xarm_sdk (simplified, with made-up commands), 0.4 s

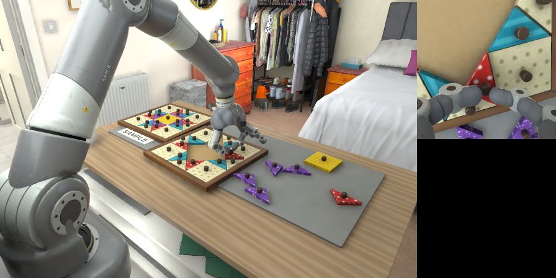R 676 69 50, 14 -5 -99, 93 -33 15, 8, tips 0 -18 158, 30 114 165, 0 14 160, -30 115 165. Base. Camera -46 -461 533, 67 59 -44, 66 -75 -1
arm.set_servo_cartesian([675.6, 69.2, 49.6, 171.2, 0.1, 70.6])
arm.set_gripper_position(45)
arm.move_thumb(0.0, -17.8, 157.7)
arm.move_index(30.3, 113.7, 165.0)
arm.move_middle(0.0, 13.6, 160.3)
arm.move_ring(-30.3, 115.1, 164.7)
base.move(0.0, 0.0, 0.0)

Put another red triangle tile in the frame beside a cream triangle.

arm.set_servo_cartesian([677.1, 65.5, 39.9, 171.1, 0.1, 70.6])
arm.set_gripper_position(0)
arm.move_thumb(0.0, -16.6, 156.9)
arm.move_index(30.3, 113.5, 165.1)
arm.move_middle(0.0, 10.7, 159.0)
arm.move_ring(-30.3, 114.7, 164.9)
